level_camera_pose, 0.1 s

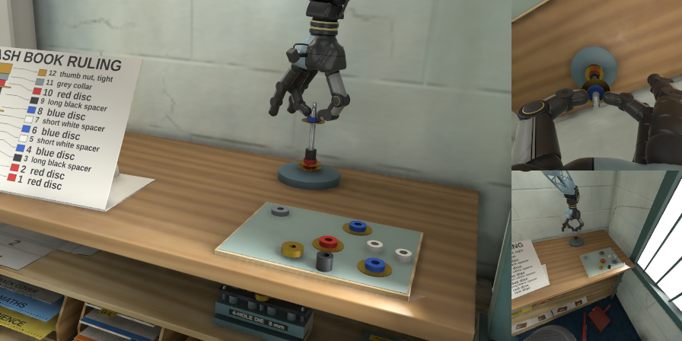R 139 237 1105, -3 100 3, -67 -5 74, 22, tips 0 -25 158, 30 95 176, 0 20 160, -30 95 176. Base. Camera 385, 1 32 95, 100 -5 0
R535559526497600503433495574022t500500500i500500500m500500500r500500500 B500500500

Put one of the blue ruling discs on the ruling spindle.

R535568526497600504433496574007t500506498m500492496
